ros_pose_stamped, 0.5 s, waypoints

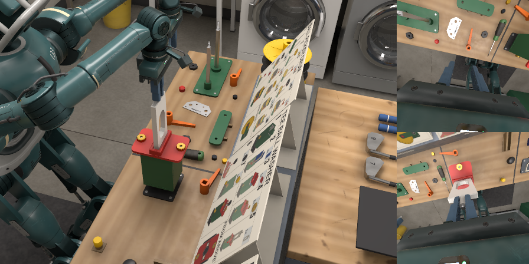R 457 3 369, 0 0 -100, 0 -100 0, 13. L 381 313 298, 0 1 -100, 0 -100 -1, 39. Base. Camera 823 -865 1137, -20 69 -69, 96 29 1
right_pose: {position: {x: 0.4573, y: 0.0034, z: 0.3688}, orientation: {x: -1.000, y: -0.002, z: 0.001, w: 0.000}}
right_gripper: {position: 0.0127}
left_pose: {position: {x: 0.3812, y: 0.3131, z: 0.2978}, orientation: {x: -1.000, y: 0.002, z: 0.001, w: 0.003}}
left_gripper: {position: 0.0393}
base: {forward: 0.0000, left: 0.0000, turn_left: 0.000}

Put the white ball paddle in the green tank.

right_pose: {position: {x: 0.4571, y: 0.0028, z: 0.2777}, orientation: {x: -1.000, y: -0.002, z: 0.005, w: 0.004}}
right_gripper: {position: 0.0004}
left_pose: {position: {x: 0.3812, y: 0.3128, z: 0.2975}, orientation: {x: -1.000, y: 0.002, z: 0.001, w: 0.003}}
base: {forward: 0.0000, left: -0.0001, turn_left: 0.000}
